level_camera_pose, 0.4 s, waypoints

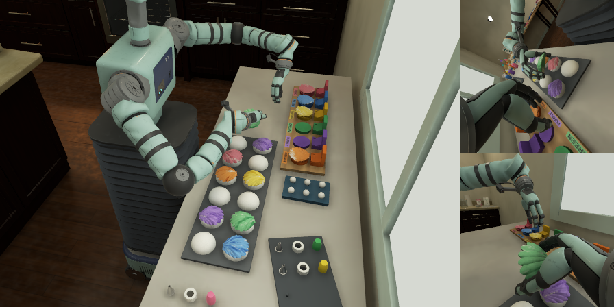R 70 811 1125, -13 70 71, 95 -12 28, 71, tips 13 -3 105, 18 81 105, 3 81 105. L 187 779 1223, 13 99 -11, 40 5 92, 34, tips 13 -16 105, 18 -63 106, 3 -63 106. Base. Camera 1811, 0 66 75, 100 1 0
R517703531487570571595488528071t500500500i500500500m500500500 L547695556513599489540505592034t500500500i500500500m500500500 B500500500

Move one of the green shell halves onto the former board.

R523698531489539592599496513056t500504501i500496501m500499500 L537686549502587450511549586034
